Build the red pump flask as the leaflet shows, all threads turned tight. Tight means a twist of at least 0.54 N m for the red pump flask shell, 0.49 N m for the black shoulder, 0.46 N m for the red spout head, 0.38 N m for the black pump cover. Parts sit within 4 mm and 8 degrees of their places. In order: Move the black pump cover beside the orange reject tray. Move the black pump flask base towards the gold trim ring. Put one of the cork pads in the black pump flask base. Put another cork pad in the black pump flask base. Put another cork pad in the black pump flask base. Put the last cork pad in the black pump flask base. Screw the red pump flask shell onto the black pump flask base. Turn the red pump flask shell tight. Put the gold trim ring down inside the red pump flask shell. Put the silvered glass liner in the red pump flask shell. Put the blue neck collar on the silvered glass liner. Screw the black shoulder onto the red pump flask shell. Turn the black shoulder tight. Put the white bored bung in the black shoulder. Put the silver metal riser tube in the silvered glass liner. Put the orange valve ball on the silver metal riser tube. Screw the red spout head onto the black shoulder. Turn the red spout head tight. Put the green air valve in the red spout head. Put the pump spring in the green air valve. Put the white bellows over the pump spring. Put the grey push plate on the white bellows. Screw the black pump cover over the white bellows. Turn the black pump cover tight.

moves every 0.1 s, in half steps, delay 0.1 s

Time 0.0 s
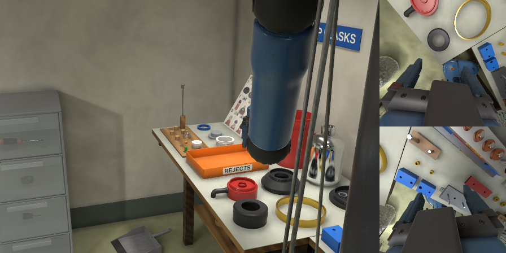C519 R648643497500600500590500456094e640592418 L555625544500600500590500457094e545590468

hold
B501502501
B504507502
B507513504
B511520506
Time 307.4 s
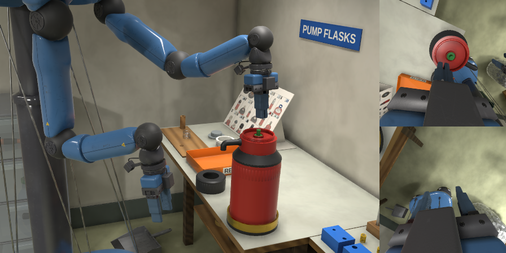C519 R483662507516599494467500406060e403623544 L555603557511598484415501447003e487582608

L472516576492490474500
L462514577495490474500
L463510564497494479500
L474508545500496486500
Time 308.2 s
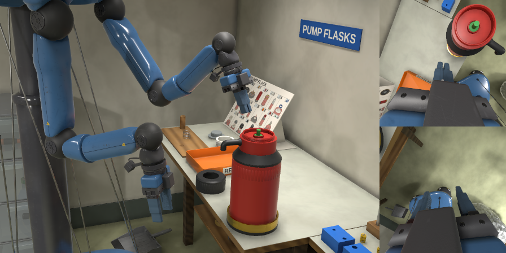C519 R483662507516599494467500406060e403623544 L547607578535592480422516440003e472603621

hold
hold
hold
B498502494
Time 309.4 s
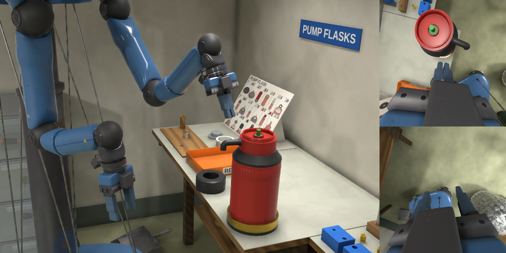C519 R451661507514598490445500416060e382623562 L529606560529591472410517460003e468603620

hold
hold
hold
hold
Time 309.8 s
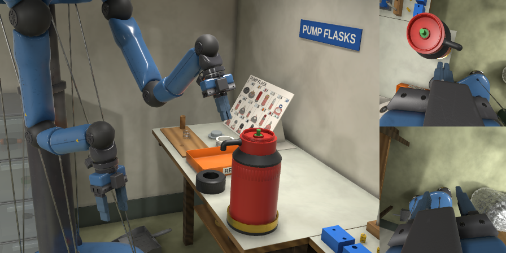C519 R449662506514599490444500417060e382623562 L529607558528591471409517462003e468603619

hold
hold
hold
hold
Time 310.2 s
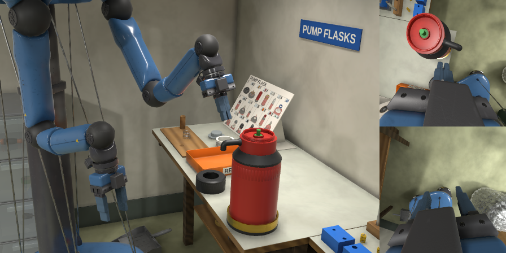C519 R449662506514599490444500417060e382623563 L529607558529591471409517462003e468603619

L496510526497494501505
L490520555496490500507
L486528580493486500500
L482532597491482499511
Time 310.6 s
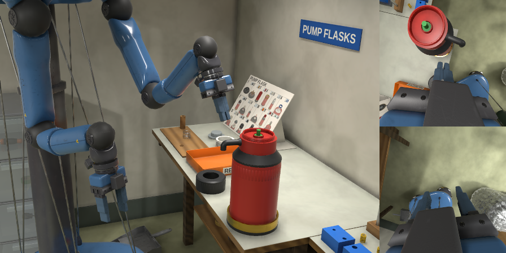C519 R449662506514599490444500417060e382623563 L527610566530591470411516457003e464609627

L482534604491480499500
L482536602491480499503
L483536600490480501500
L483536600490480501504
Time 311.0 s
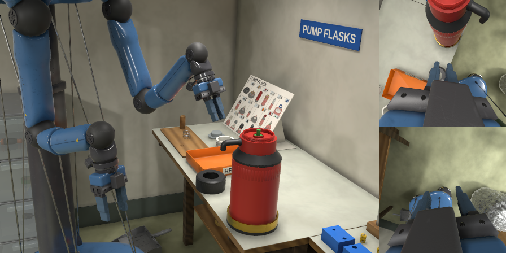C519 R449662506514599490444500417060e382623563 L523617588535588468418512443017e452619644

L484536603491480499500
L484536603491480499504
L484536603493476503500
L485538604499472506504
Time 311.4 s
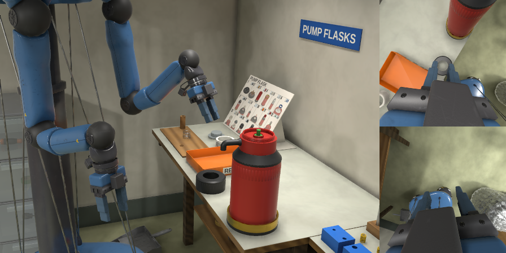C519 R449662506514599490444500417060e382623563 L519625611540586468428507431025e435623657

L487538605501468510500
L486538606503466511504
L487540609503464514500
L487540609503462514504
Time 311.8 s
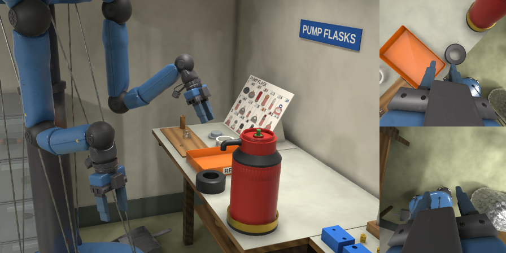C519 R449662506514599490444500417060e382623563 L516634634540589477447502415033e424623660

L488538608503462514500
L486538606505464515504
L485538608505464515500
L484540610504464512503
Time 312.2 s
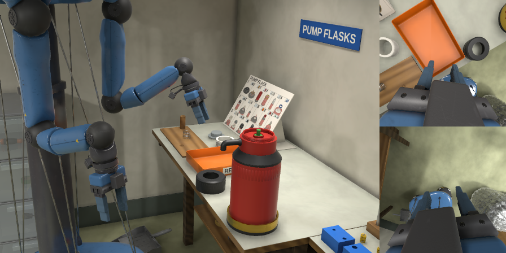C519 R449662506514599490444500417060e382623563 L513642657535593489472499404041e420623658

L482538609503464511500
L481538606504464509505
L480538605503462507500
L477538606501462506503
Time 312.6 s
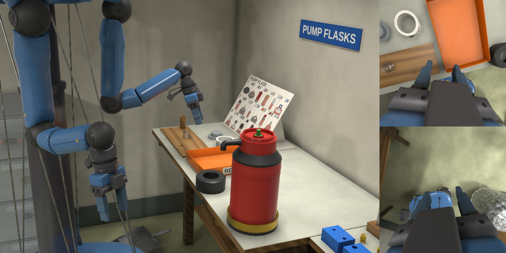C519 R449662506514599490444500417060e382623563 L509650681530595499499499400049e420623656

L476536607501464503500
L474536606501464503504
L474538606501462503500
L474536606502462504504
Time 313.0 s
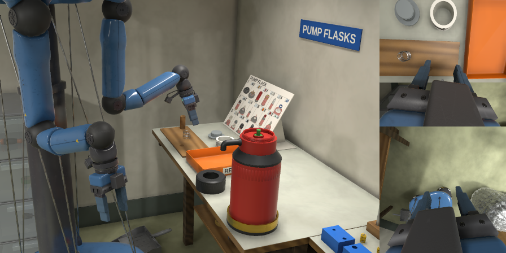C519 R449662506514599490444500417060e382623563 L503659704527596506526499404056e424623656

L475536605502464504500
L476536600501466503500
L481528584501470503500
L486520564502478501500
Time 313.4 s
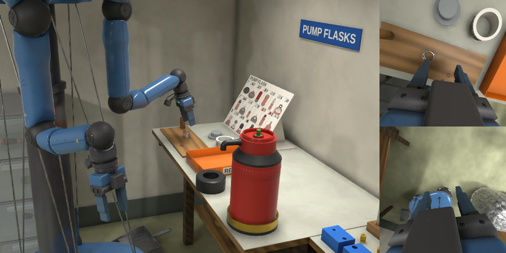C519 R449662506514599490444500417060e382623563 L497667725523597512551499414060e430623661

L492510535502488501500
L498502511502496501503
hold
hold
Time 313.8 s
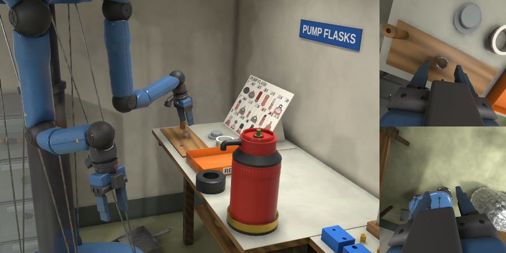C519 R449662506514599490444500417060e382623563 L495669732521597515557500418060e431623663

L500500500
hold
hold
hold
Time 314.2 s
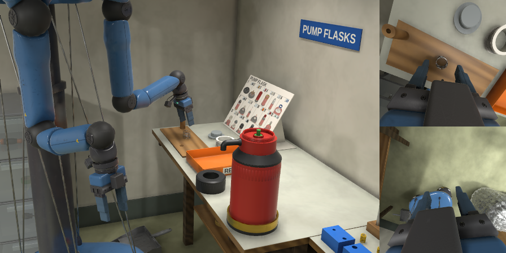C519 R449662506514599490444500417060e382623563 L495669732521597515557500418063e431623663

L500522500
L501546498
L501554498
L500550500
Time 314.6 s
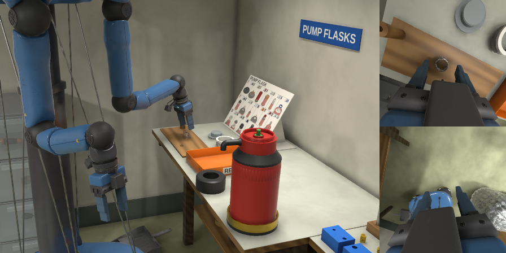C519 R449662506514599490444500417060e382623563 L495677731521597515557500418063e431623662

L500544500
L500538500
L500522500
hold
